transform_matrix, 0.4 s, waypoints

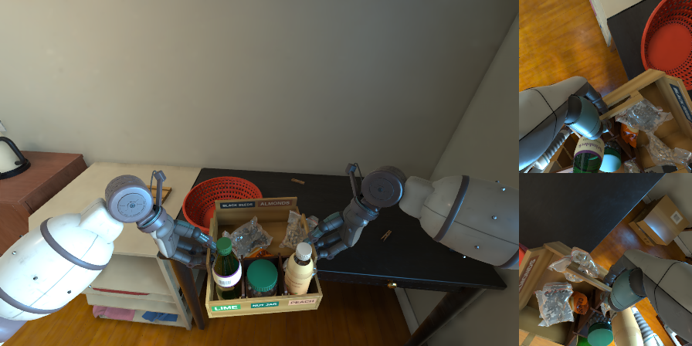R 573 -64 1004, -21 85 -48, 9 -47 -88, 4, tips 21 53 151, 29 75 154, 6 78 154. L 518 197 1007, 19 -86 -47, 11 -46 88, 6, tips 21 -49 152, 29 -74 153, 5 -76 153. Base. Head 8 36. Camera 146 13 1541, 80 11 -59, 14 -99 0
right matrix: 0.974 0.089 -0.208 0.573 0.225 -0.469 0.854 -0.064 -0.021 -0.879 -0.477 1.004; gripper: 0.004; thumb: 0.021 0.053 0.151; index: 0.029 0.075 0.154; middle: 0.006 0.078 0.154
left matrix: 0.977 0.107 0.187 0.518 0.215 -0.460 -0.861 0.197 -0.007 0.881 -0.473 1.007; gripper: 0.006; thumb: 0.021 -0.049 0.152; index: 0.029 -0.074 0.153; middle: 0.005 -0.076 0.153
base: 0.000 0.000 0.000
head: 0.141 0.627

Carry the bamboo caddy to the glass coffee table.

right matrix: 0.975 0.081 -0.206 0.575 0.220 -0.464 0.858 -0.069 -0.026 -0.882 -0.470 1.009; gripper: 0.000; thumb: 0.028 0.078 0.139; index: 0.029 0.054 0.145; middle: 0.006 0.065 0.149
left matrix: 0.976 0.107 0.190 0.517 0.218 -0.457 -0.863 0.200 -0.006 0.883 -0.469 1.012; gripper: 0.000; thumb: 0.024 -0.072 0.143; index: 0.029 -0.054 0.145; middle: 0.006 -0.062 0.147
base: -0.005 0.000 0.007
